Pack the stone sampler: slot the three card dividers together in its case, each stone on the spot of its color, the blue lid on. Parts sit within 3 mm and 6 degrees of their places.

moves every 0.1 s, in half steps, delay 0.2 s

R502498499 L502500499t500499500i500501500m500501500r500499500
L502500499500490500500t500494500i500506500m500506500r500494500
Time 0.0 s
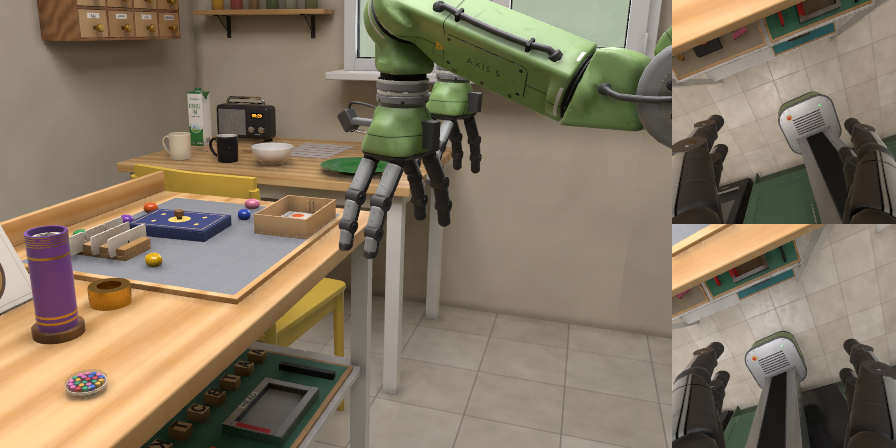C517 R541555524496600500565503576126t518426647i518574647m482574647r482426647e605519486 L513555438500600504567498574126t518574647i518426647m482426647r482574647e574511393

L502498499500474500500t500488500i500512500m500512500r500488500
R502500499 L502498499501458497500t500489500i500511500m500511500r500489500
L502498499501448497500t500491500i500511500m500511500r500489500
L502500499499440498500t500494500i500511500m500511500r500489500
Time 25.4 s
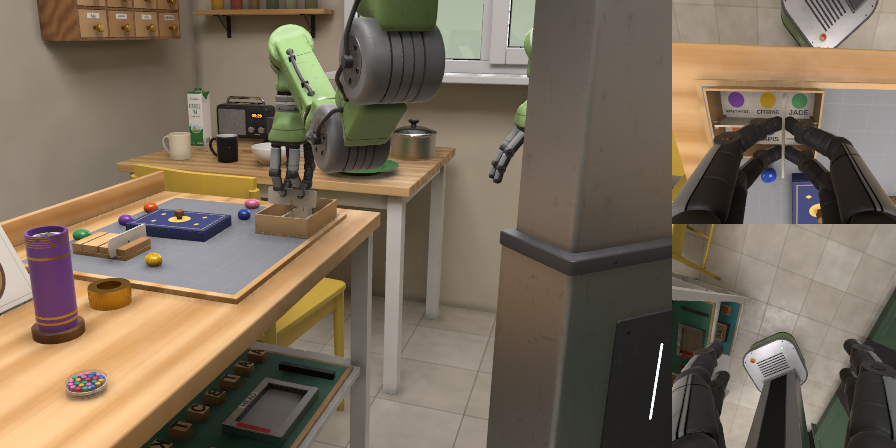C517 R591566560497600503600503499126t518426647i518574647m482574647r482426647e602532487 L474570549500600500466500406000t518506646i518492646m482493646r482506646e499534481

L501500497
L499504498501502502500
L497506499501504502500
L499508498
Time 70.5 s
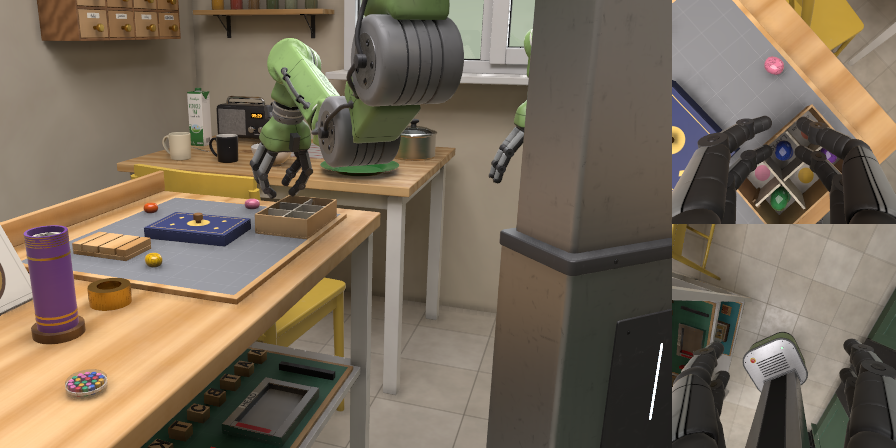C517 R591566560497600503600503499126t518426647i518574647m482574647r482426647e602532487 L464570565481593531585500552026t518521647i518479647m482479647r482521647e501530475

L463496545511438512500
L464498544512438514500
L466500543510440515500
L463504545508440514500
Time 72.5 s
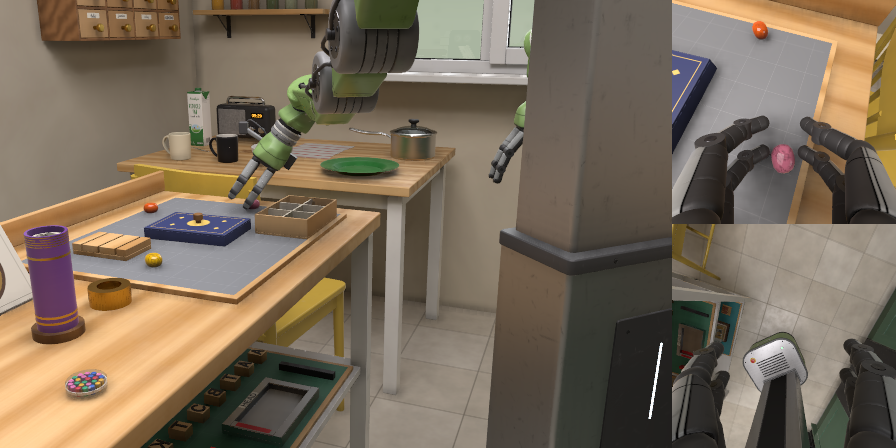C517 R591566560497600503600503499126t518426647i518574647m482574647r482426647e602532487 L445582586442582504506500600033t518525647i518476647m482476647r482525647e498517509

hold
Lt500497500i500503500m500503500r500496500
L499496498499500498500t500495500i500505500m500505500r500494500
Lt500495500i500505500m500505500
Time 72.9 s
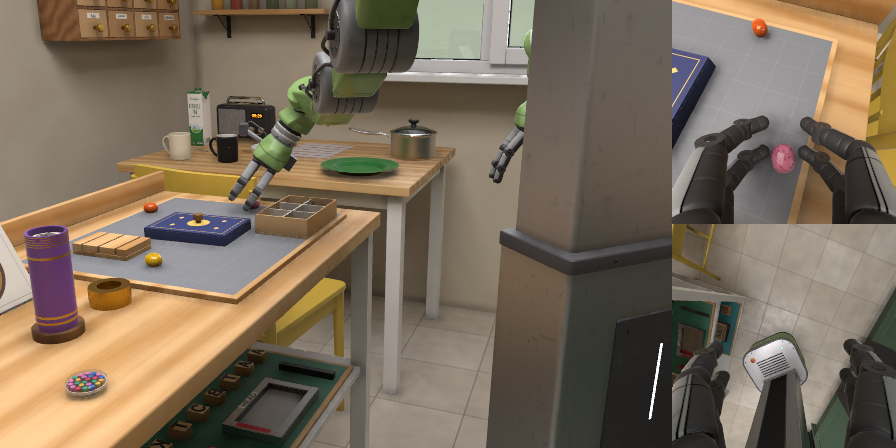C517 R591566560497600503600503499126t518426647i518574647m482574647r482426647e602532487 L445583586442582504506500600032t518524647i518476647m482476647r482524647e498517509

Lt500495500i500505500m500505500r500494500
Lt500495500i500505500m500505500r500494500
Lt500495500i500505500m500501500r500499500
Lt500495500i500505500
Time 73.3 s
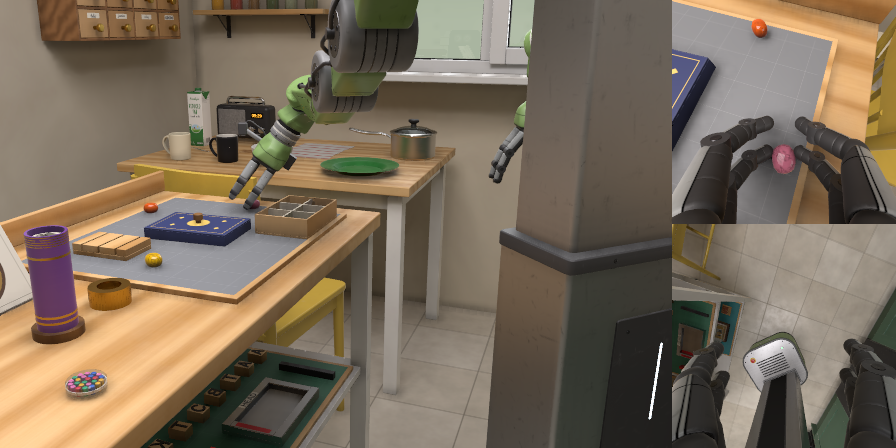C517 R591566560497600503600503499126t518426647i518574647m482574647r482426647e602532487 L445582586443582504506500600019t518517647i518482647m482480647r482519647e497517510

Lt500495500i500505500m500500499
Lt500495500i500505500r500499499
Lt500495500i500505500
L500498496t500495500i500505500
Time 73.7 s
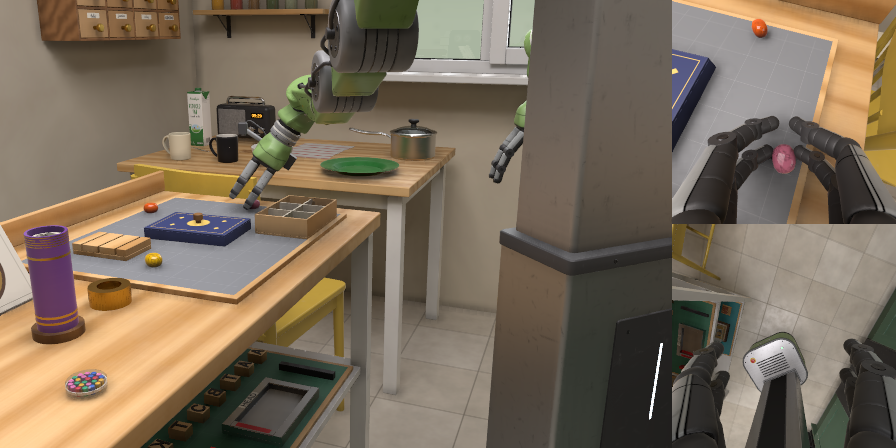C517 R591566560497600503600503499126t518426647i518574647m482574647r482426647e602532487 L445582586443582503506500600007t518511647i518488647m482480647r482519647e497517510

Lt500495500i500506500
L501498497t500499499i500502499m500502499r500497499
Lt500498498i500504497m500505498r500493498
hold
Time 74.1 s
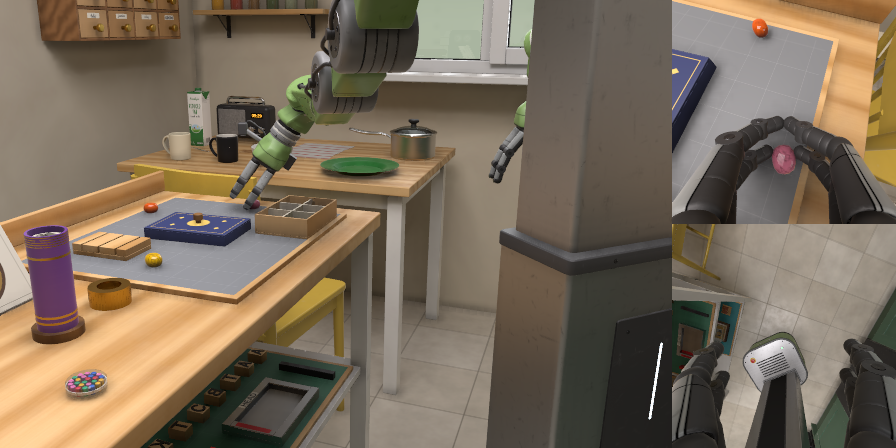C517 R591566560497600503600503499126t518426647i518574647m482574647r482426647e602532487 L445582586443582503506500600000t518507647i518493647m482480646r482519647e497517509

Lt500497499i500505498m500506499r500493498
hold
hold
hold
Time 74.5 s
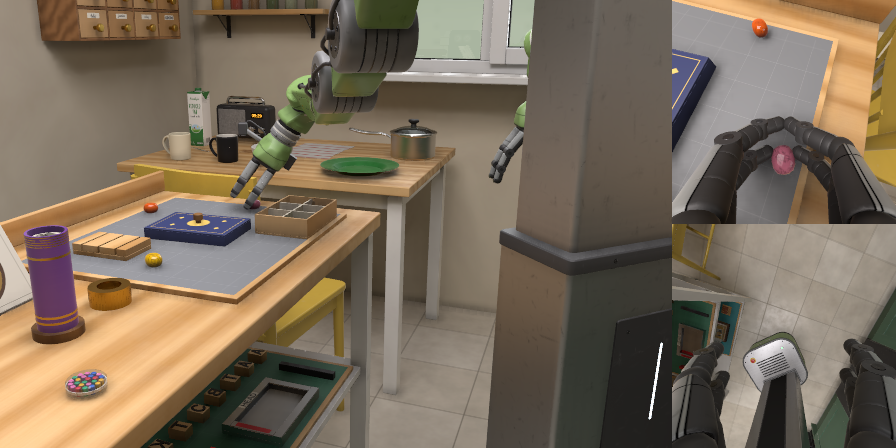C517 R591566560497600503600503499126t518426647i518574647m482574647r482426647e602532487 L445582586443582503506500600000t518506646i518493646m482481646r482518646e497517509

hold
hold
L501494497
L501478497
L502460495500498500500
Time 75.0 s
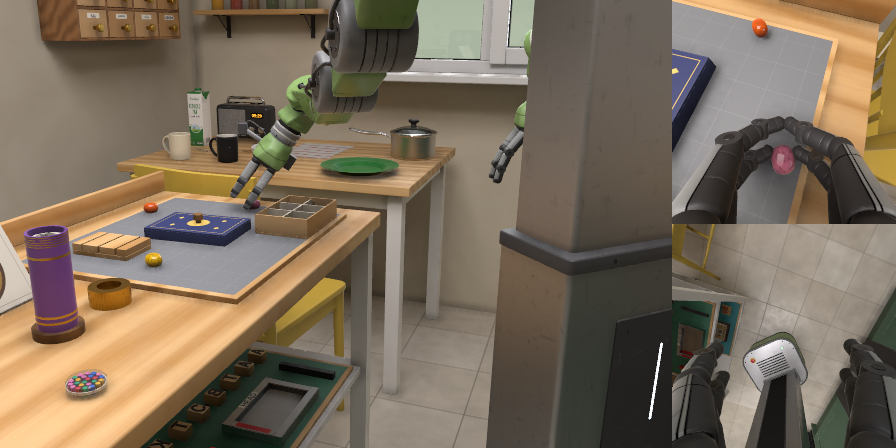C517 R591566560497600503600503499126t518426647i518574647m482574647r482426647e602532487 L445582586443582503506500600000t518506646i518494646m482481647r482517646e497517509

L507440478500490500500
L515432456500482500500
L526452430500474500500
L534482407500466500500
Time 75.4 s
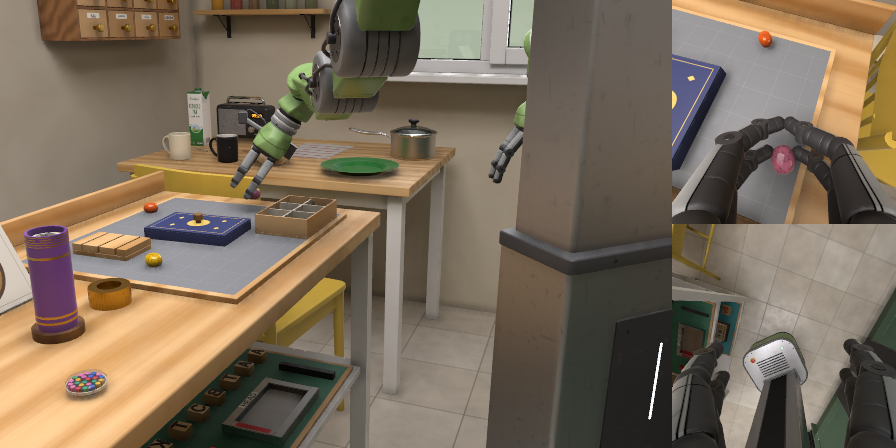C517 R591566560497600503600503499126t518426647i518574647m482574647r482426647e602532487 L446573583443582501502500600000t518506646i518494646m482481647r482517646e499518506

L538498398498462501500
L538500396498462501500
L538502396497464499500
L536506402497468499500
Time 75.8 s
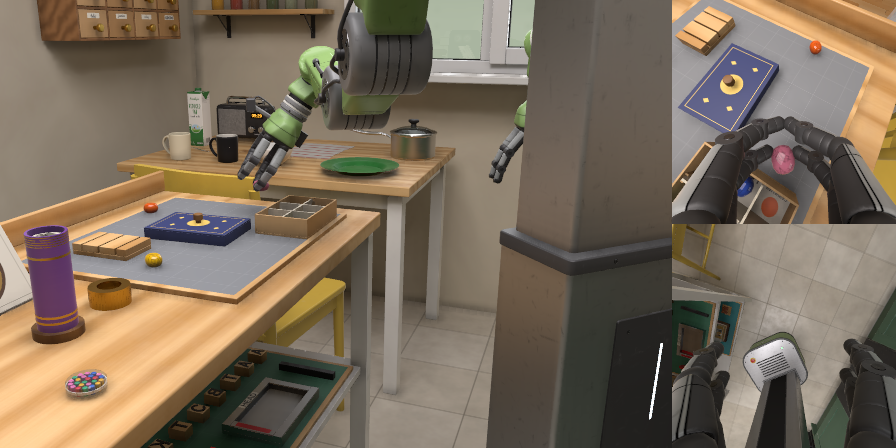C517 R591566560497600503600503499126t518426647i518574647m482574647r482426647e602532487 L454568564444582488478499598000t518506646i518494646m482481647r482517646e503524493

L528512424498478501500
L519520447498486501500
L510516472
hold
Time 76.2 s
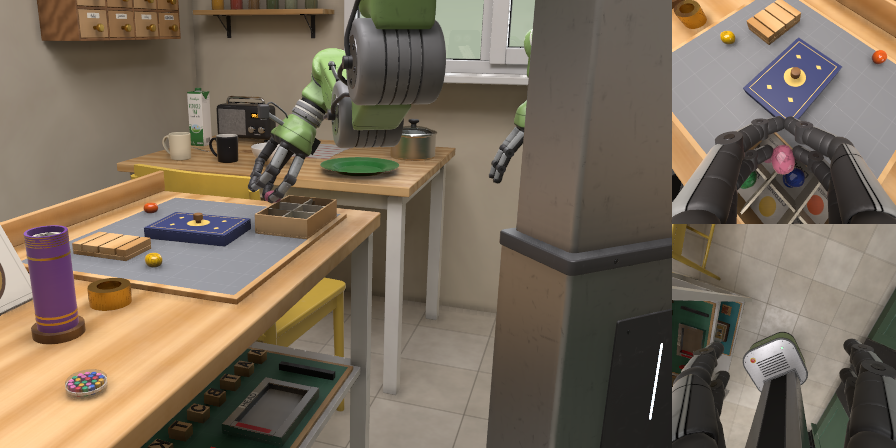C517 R591566560497600503600503499126t518426647i518574647m482574647r482426647e602532487 L461570545447582478460499592000t518506646i518494646m482481647r482517646e506528482

L499500498
hold
Li500504498
hold
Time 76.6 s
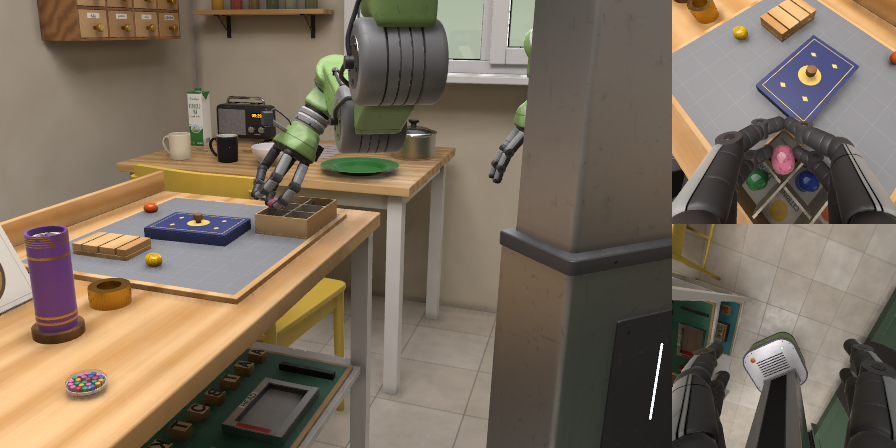C517 R591566560497600503600503499126t518426647i518574647m482574647r482426647e602532487 L462572543448582476458500591000t518506646i518494646m482481647r482517646e506528482

hold
Lt500498499
Li500503499
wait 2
L501510497
L503518496498500501500
L503514496
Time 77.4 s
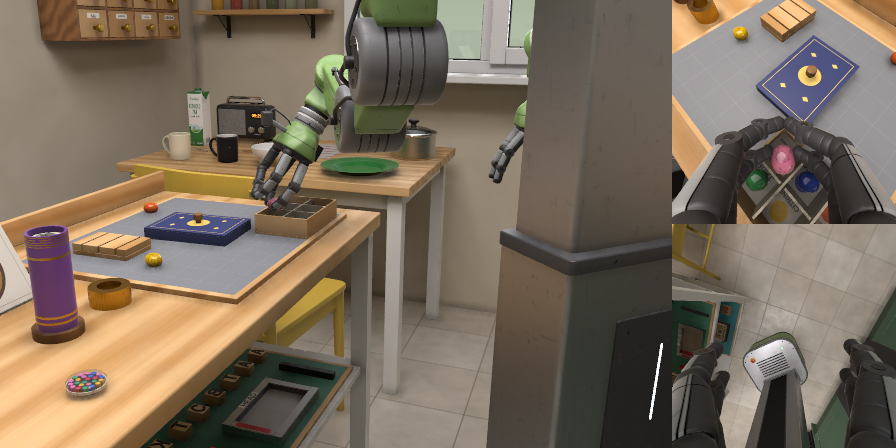C517 R591566560497600503600503499126t518426647i518574647m482574647r482426647e602532487 L462573543448582476458500591000t518506646i518493646m482481647r482517646e506528482

hold
hold
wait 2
Lt500503500i500498500m500504499r500497499
Lt500511501i500490501m500500499r500502500
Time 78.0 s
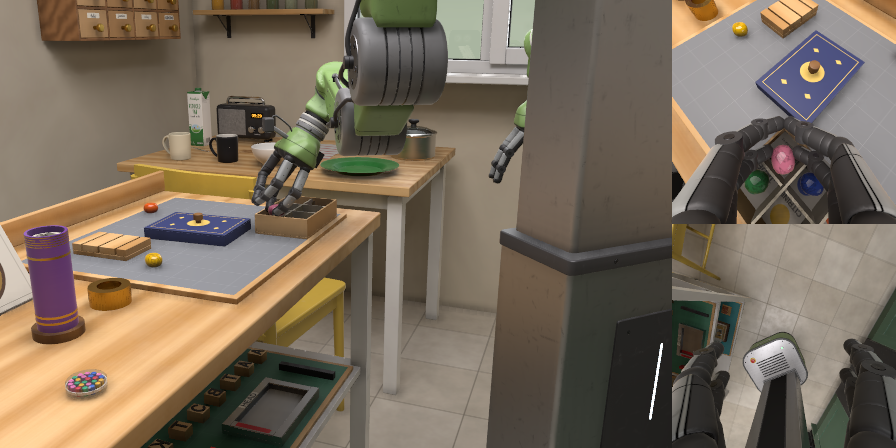C517 R591566560497600503600503499126t518426647i518574647m482574647r482426647e602532487 L462574543448582476458500591000t518506646i518493646m482481647r482517646e506529482

Lt500514501i500485501m500498500r500504500
Lt500512500m500497500r500504500
hold
hold
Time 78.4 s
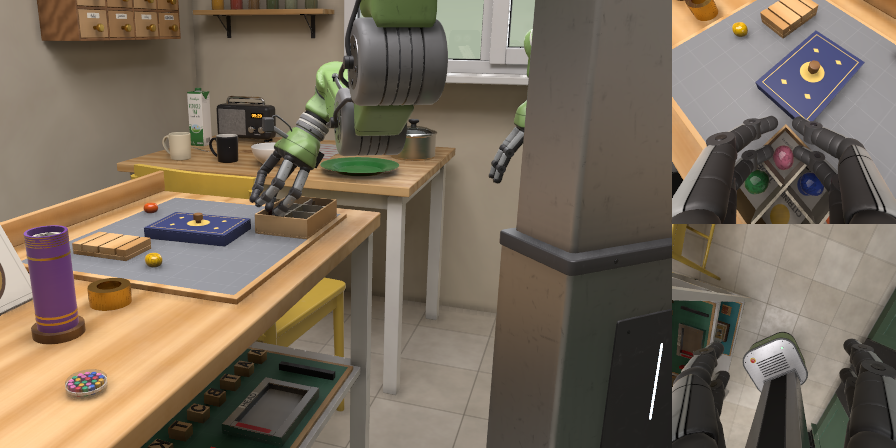C517 R591566560497600503600503499126t518426647i518574647m482574647r482426647e602532487 L462574543448582476458500591023t518520647i518481647m482479646r482521647e506529482

hold
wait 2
L490482490
L478466476501500497500
L456472451501496497500
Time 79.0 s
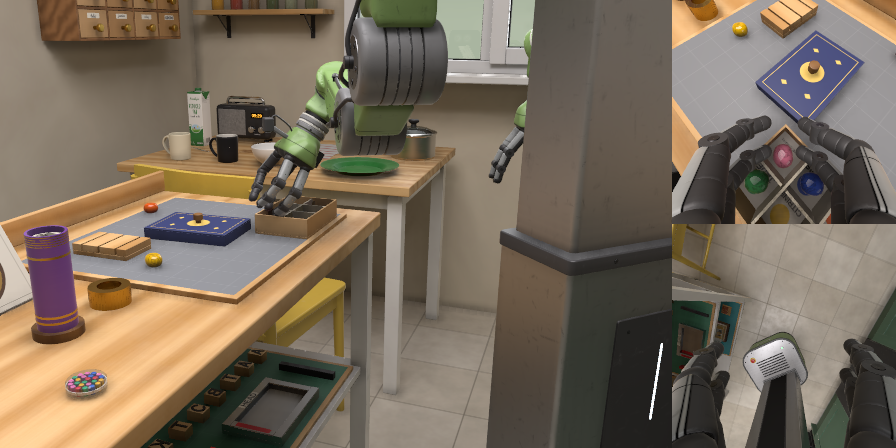C517 R591566560497600503600503499126t518426647i518574647m482574647r482426647e602532487 L462574543448582476458500591028t518522646i518478647m482478646r482522647e506529482

L436488432501494497500
L427496423501492497500
L426498421503490496500
L426500421503490496500
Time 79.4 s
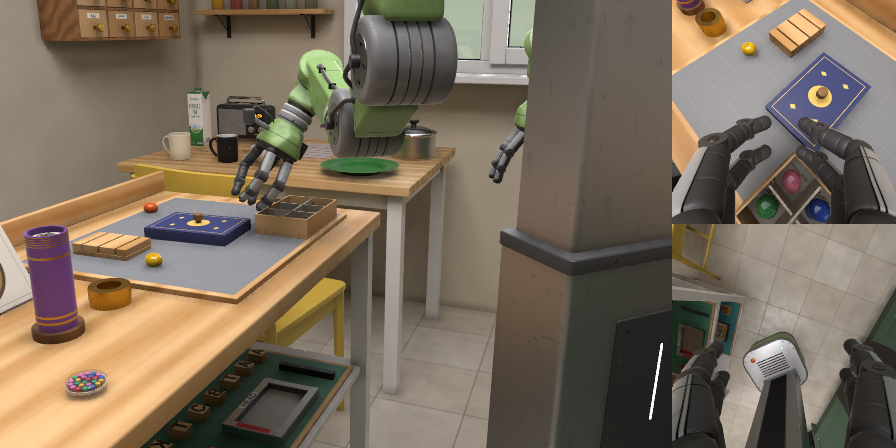C517 R591566560497600503600503499126t518426647i518574647m482574647r482426647e602532487 L451569532450583475456500590028t518522646i518478647m482478646r482522647e503530473

L429500422503490496500
L429498422501490497500
L427498423501490497500
L429502422501492497500e487500480
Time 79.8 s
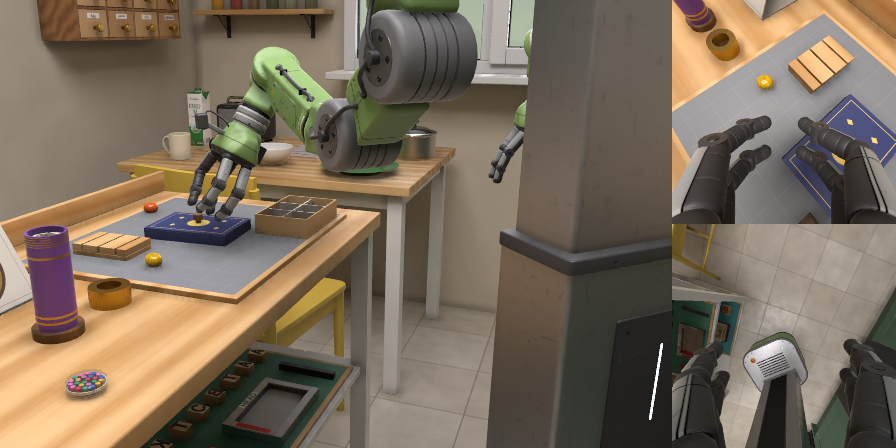C517 R591566560497600503600503499126t518426647i518574647m482574647r482426647e602532487 L435570515455585474449500586028t518522646i518478647m482478646r482522647e501531465

L434506427502492499500e488500482
L450514445502494499500
L470522464
L486516482
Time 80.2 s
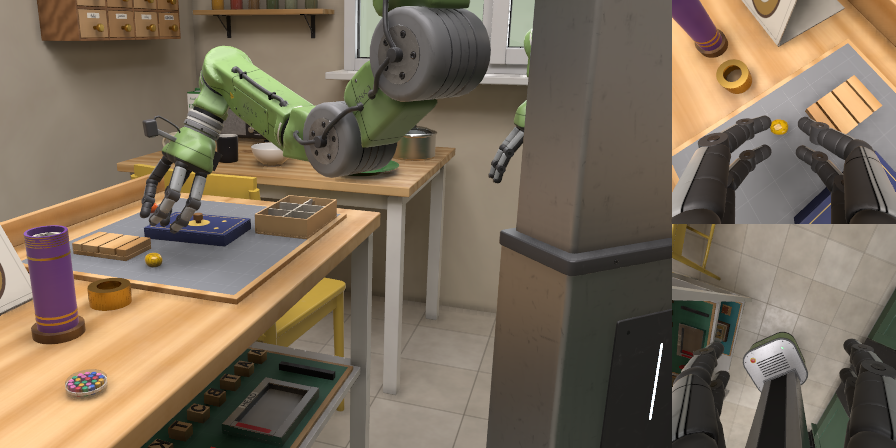C517 R591566560497600503600503499126t518426647i518574647m482574647r482426647e602532487 L420571499459587472443500582028t518522646i518478647m482478646r482522647e498532461

hold
hold
hold
L502520499501490502500t500503500i500497499m500497500r500503500
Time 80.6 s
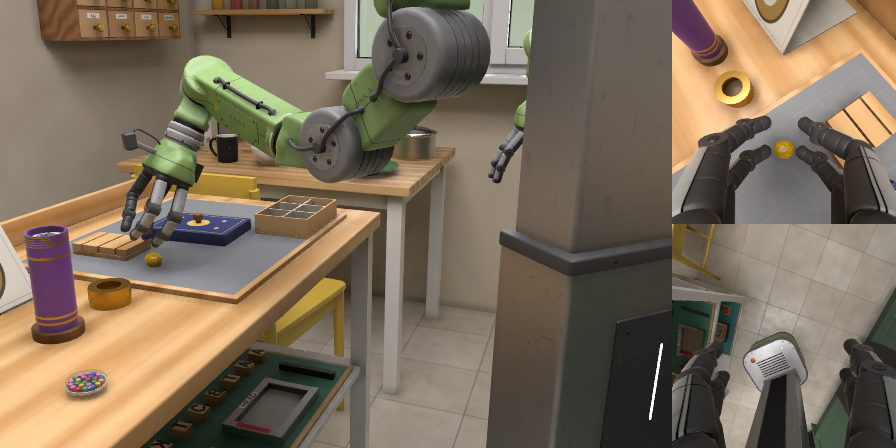C517 R591566560497600503600503499126t518426647i518574647m482574647r482426647e602532487 L418574495459587472443500582028t518522646i518478647m482478646r482522647e498533460

L502540499501480502500i500496499m500496500r500504500
L503542501t500503500r500503500
L501532502500496500500i500498500
L502516499
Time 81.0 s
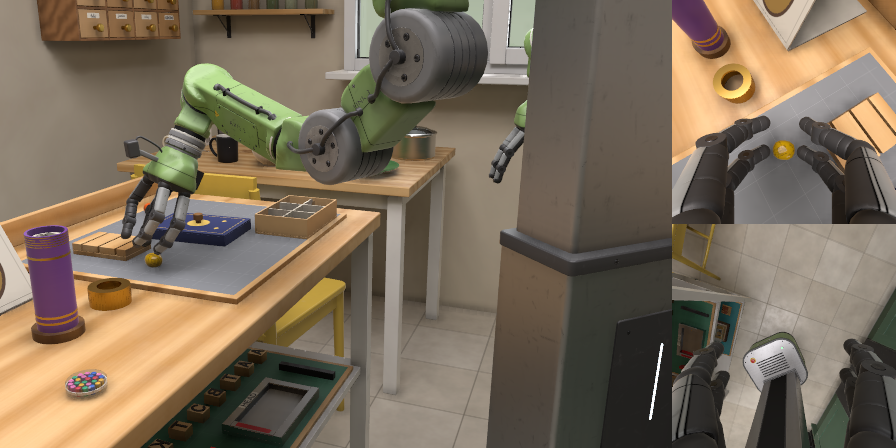C517 R591566560497600503600503499126t518426647i518574647m482574647r482426647e602532487 L418579495461587468436500577034t518525646i518475646m482475647r482525647e497534462

hold
L503498496
hold
Lt500498500i500502500m500503500r500497500
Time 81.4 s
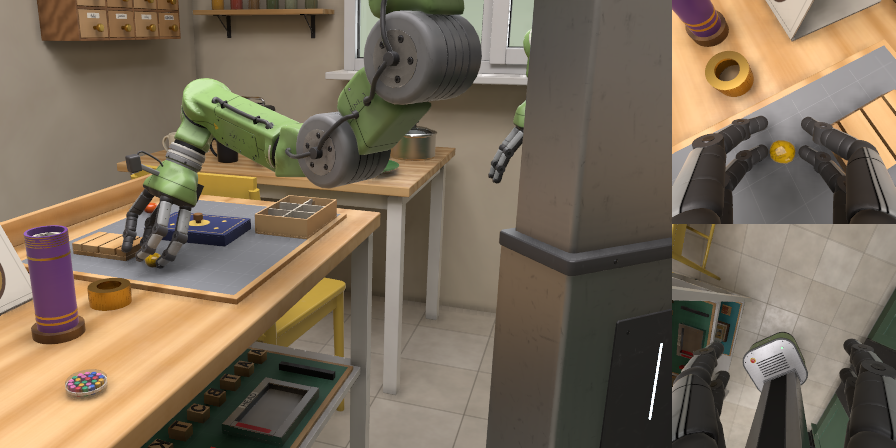C517 R591566560497600503600503499126t518426647i518574647m482574647r482426647e602532487 L418582496462587468436500577036t518526646i518474646m482474647r482526647e497535462

Lt500496500i500504500m500505500r500495500
L501500497t500496500i500504500r500495500
Lt500496500i500504500m500505500r500495500
Lt500496500i500504500m500505500r500495500
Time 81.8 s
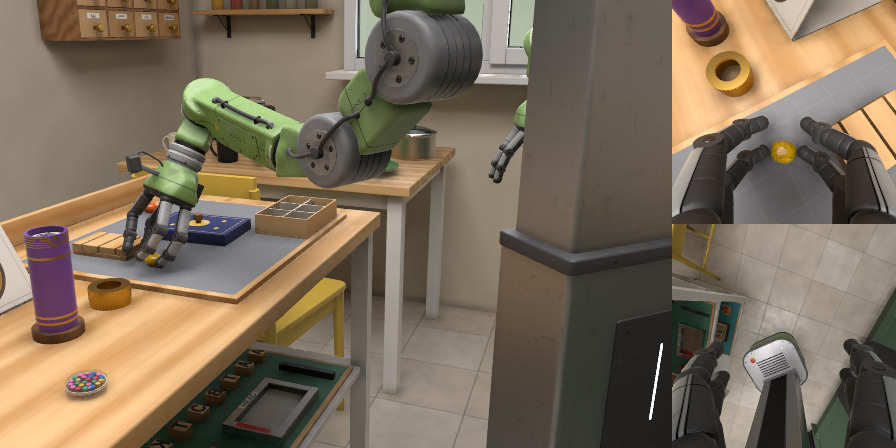C517 R591566560497600503600503499126t518426647i518574647m482574647r482426647e602532487 L418582496462587468436500577031t518523646i518477646m482477647r482522647e497535462

Lt500496500i500504500m500499500r500499500
Lt500495498i500509497m500510496r500489496
Lt500486494i500521491m500524490r500475489
Lt500479489i500531483m500536481r500464480
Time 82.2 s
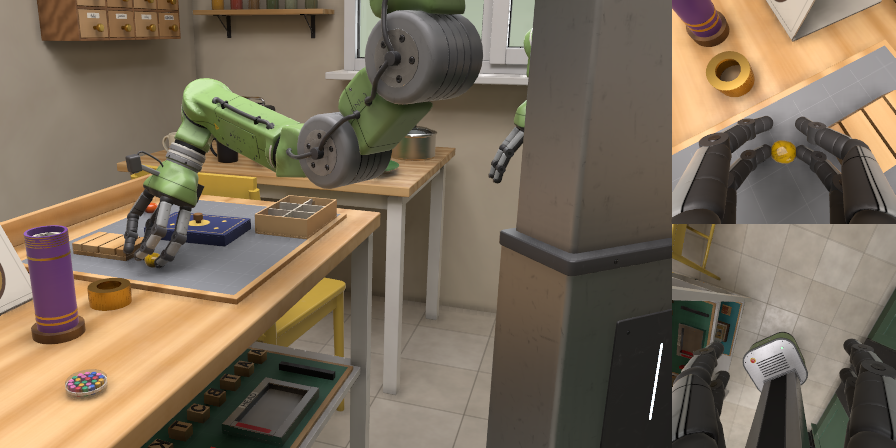C517 R591566560497600503600503499126t518426647i518574647m482574647r482426647e602532487 L418582495462587468436500577021t518518646i518481646m482478647r482521647e497535461

Lt500484492i500523487m500535482r500465482
L502498499500498500500t500493497i500510495m500530486r500470486
L501496497500494500500t500501500i500500501m500520492r500480492
L501494497500488500500t500507503i500490504m500510497r500489497
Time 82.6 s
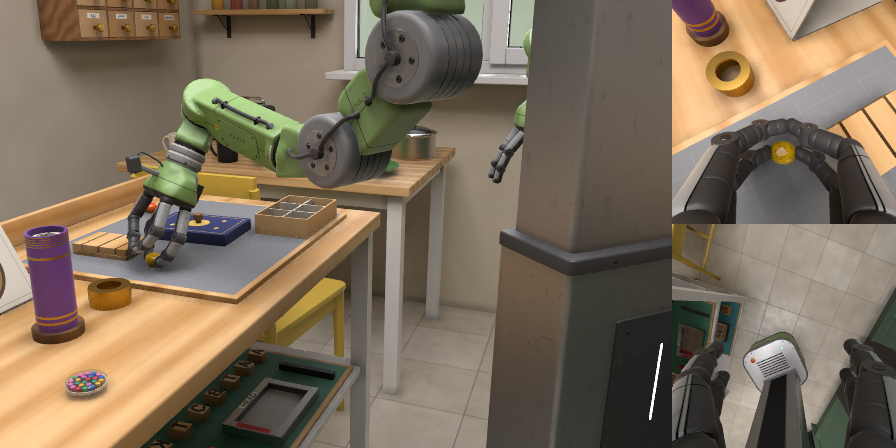C517 R591566560497600503600503499126t518426647i518574647m482574647r482426647e602532487 L418583495462587468436500577000t518508641i518497639m482480646r482519646e497535462

L501494497500480500500t500511503i500485505m500504499r500496499
L502494499500472500500t500507502i500490503m500508498r500492497
L500496500500458500500t500496498i500505498m500518494r500482493
L499496498500444500500t500484493i500521490m500530486r500470486
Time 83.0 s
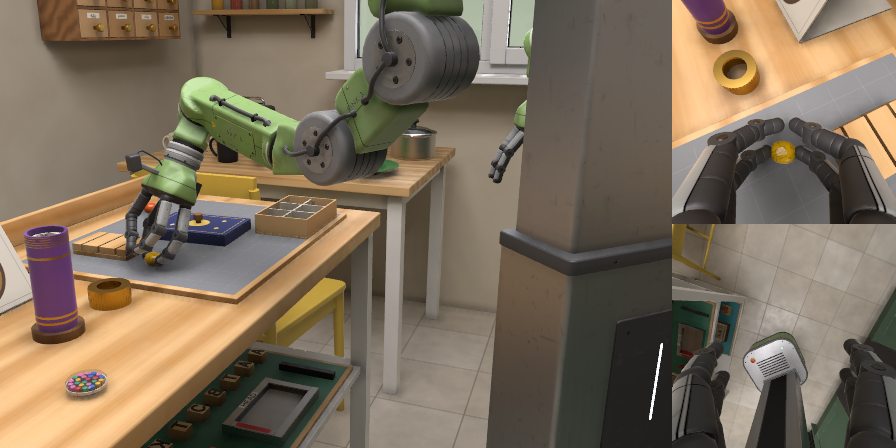C517 R591566560497600503600503499126t518426647i518574647m482574647r482426647e602532487 L418582495466587464427500569014t518516644i518487644m482479646r482520647e494534464

L499496498500436500500t500477489i500531482m500540477r500460477
L499496498500434500500t500484492i500522487m500539478
L498496496500434500500t500493496i500511494m500532484r500468484
L498496496500434500500t500500499i500502500m500523491r500477491
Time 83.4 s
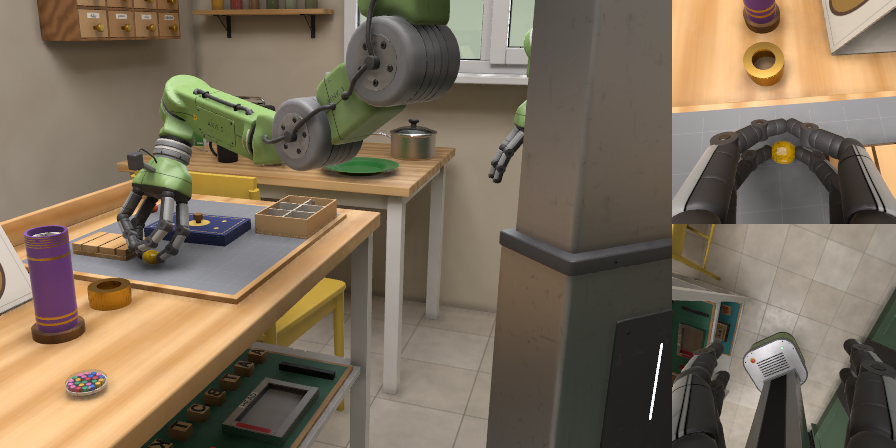C517 R591566560497600503600503499126t518426647i518574647m482574647r482426647e602532487 L418581495483587453405500533000t518507641i518497639m482481646r482519646e484529473

L498498496500434500500t500507502i500492503m500513495r500487495
L500500496500438500500t500512504i500484506m500504499r500496499
L500500496500452500500
L500498496500466500500t500498499i500502499m500516494r500484494
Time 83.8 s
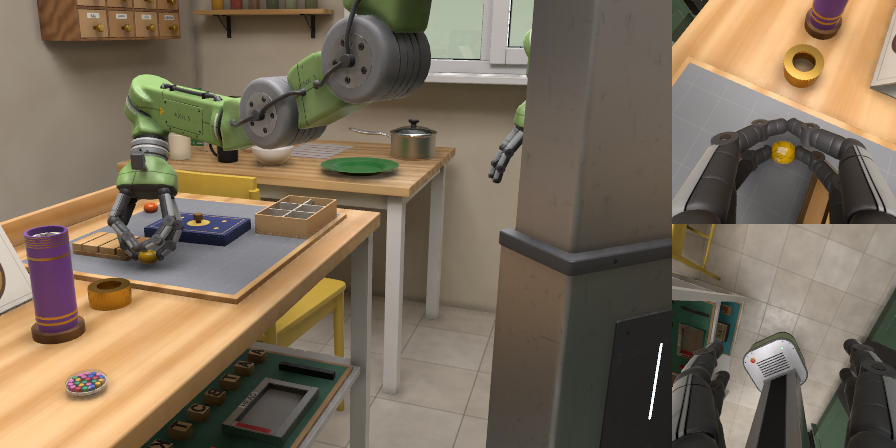C517 R591566560497600503600503499126t518426647i518574647m482574647r482426647e602532487 L418581494508586450401500483002t518512642i518494641m482480646r482519646e473523477

L501498497502476499500t500483493i500522489m500531486r500470486
L501498497502484499500t500475488i500533480m500541477r500459476
L503500496500486500500t500482491i500524485m500540477
L502500499501486502500t500490495i500514492m500535481r500464480
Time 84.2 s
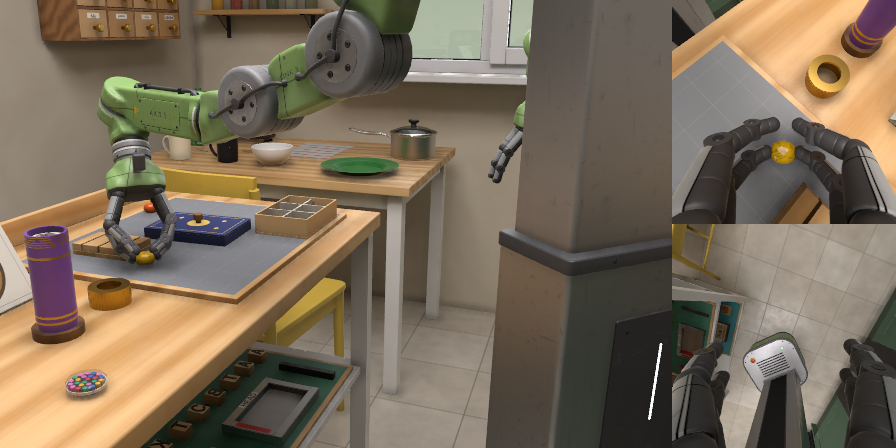C517 R590566560497600503600503499126t518426647i518574647m482574647r482426647e602532487 L418581494520586454408500461003t518512642i518492641m482480646r482519646e469521478

L502500499500488500500t500497498i500505498m500527488r500473487
L501498497500488500500t500504501i500496502m500518493r500482493
L503500496500488500500t500510504i500487506m500508498r500492498
L503504496500490500500t500512504i500484506m500503499r500496499
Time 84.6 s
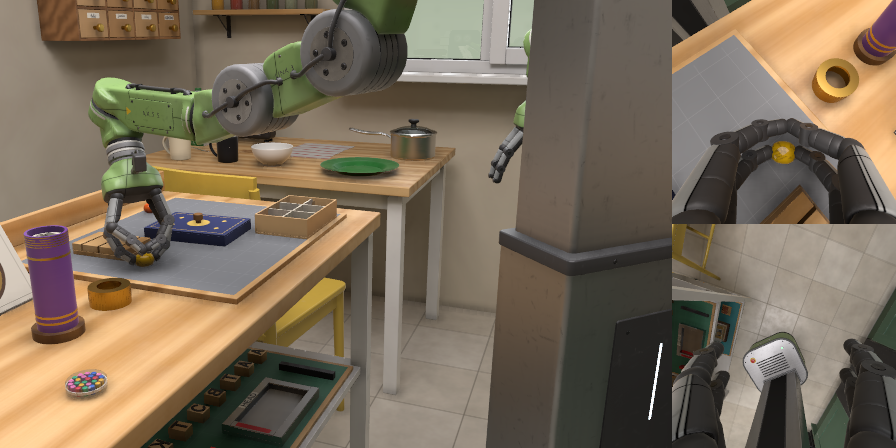C517 R591566560497600503600503499126t518426647i518574647m482574647r482426647e602532487 L419582494525586456413500451000t518509641i518497639m482481646r482519646e466520478

Lt500501501i500498501m500514495r500485495
Lt500487494i500517491m500528487r500472487
Lt500476487i500532480m500540477r500460476e498462501
Lt500481490i500525484m500540477e498462501
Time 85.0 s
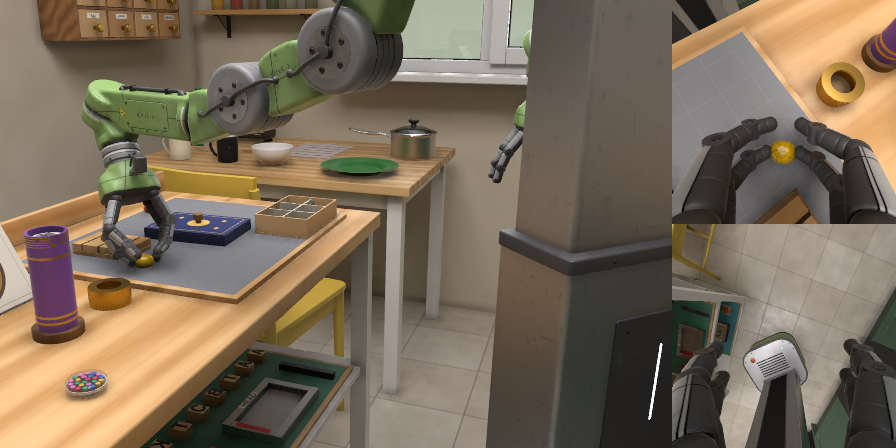C517 R591566560497600503600503499126t518426647i518574647m482574647r482426647e602532487 L419582493527586458416500446013t518516644i518487644m482480646r482519646e466520478

Lt500491495i500512493m500535482r500466481
Lt500498499i500503499m500526489r500474488
Lt500502501i500499502m500521492r500479492
Lt500506502i500493503m500516494r500485494
Lt500513504i500484506m500504499r500497499
Lt500516505i500478507m500496501r500505501
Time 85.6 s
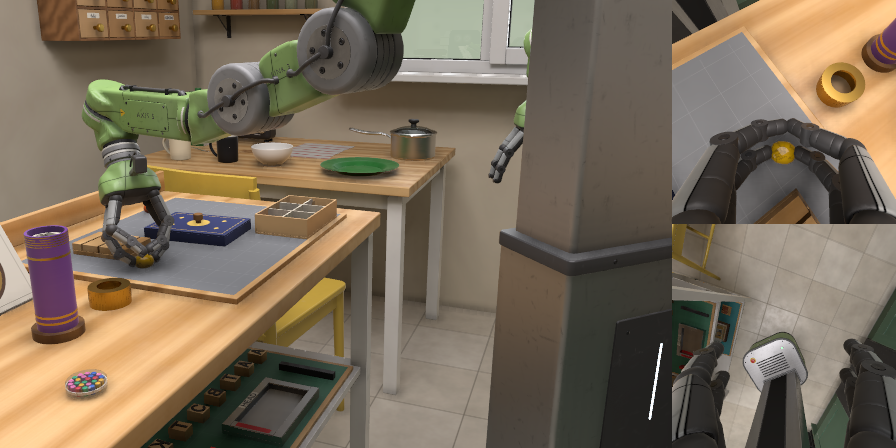C517 R591566560497600503600503499126t518426647i518574647m482574647r482426647e602532487 L419582493527586458416500446000t518510641i518496640m482480646r482519646e466520478

Lm500495501r500506501
Lm500495501r500506501
L502498499501502502500t500501500r500504500
L502488499501512502500i500499500m500499500r500501500
